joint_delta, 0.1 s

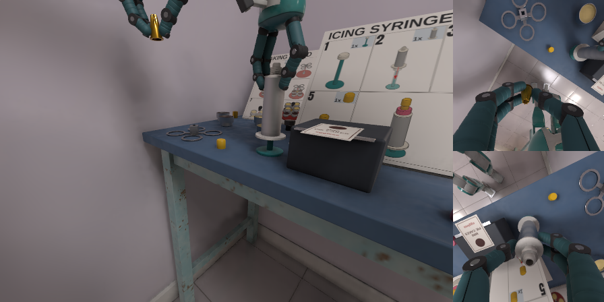R joints 132 32 -88 64 110 -89 19, 569 22 145, 0 0 -100, 76 65 0, 32, tips 0 -25 145, 12 23 146, -12 25 147. L joints 149 74 -105 98 -59 90 -40, 496 215 226, 0 0 -100, 1 -100 0, 8, tips 0 12 145, 12 -12 146, -12 -13 146. Torso joints 388. Base. Camera 187 22 135, 92 23 -33, 24 -97 0

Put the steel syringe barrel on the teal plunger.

R499500500501499501501486t500517494i500489497m500486496 L500500500500500500500492t500488494i500509496m500511496 B500500500
